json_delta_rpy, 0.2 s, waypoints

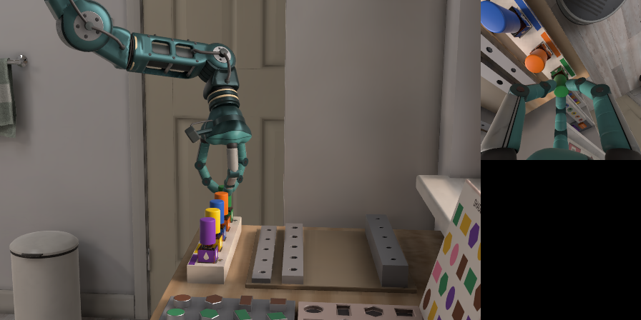R 472 -103 99, 2 7 -100, 18 98 7, 19, tips 0 -17 151, 16 9 152, -16 9 152. Base. Camera -171 -1321 422, 48 86 -19, 87 -49 0

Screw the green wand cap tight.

{"arm": {"position": {"x": 1.2, "y": -0.6, "z": 0.9}, "rotation": {"roll": 0.1, "pitch": 0.5, "yaw": -26.0}, "grip": 0.03, "thumb": {"thumb_x": 0.0, "thumb_y": 21.7, "thumb_z": -12.7}, "index": {"index_x": -27.9, "index_y": -15.9, "index_z": -19.8}, "middle": {"middle_x": 29.8, "middle_y": -16.9, "middle_z": -21.8}}}
